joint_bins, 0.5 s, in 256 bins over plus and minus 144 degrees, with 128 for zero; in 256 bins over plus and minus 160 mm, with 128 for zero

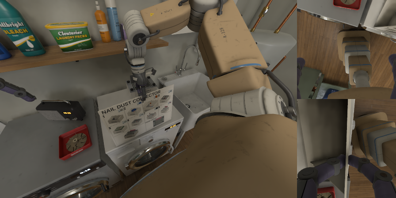R joints 132 35 -131 105 -69 35 -9, 363 -299 289, -11 4 -99, -95 30 12, 0, tips 0 -6 145, 0 7 146. L joints 156 -10 -146 72 -34 80 -88, 399 95 486, 0 0 -100, 0 -100 0, 126, tips 0 75 146, 0 -74 147. Torso joints 622. Base. Head -45 44. Camera 75 -60 646, 51 -51 -70, -71 -71 0

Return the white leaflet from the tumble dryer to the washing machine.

125 125 126 118 128 129 122 0 128 118 135 128 141 140 128 128 128 128 128 128 128 255 128 128 128 128 128 128 128 128 128 128 128 128
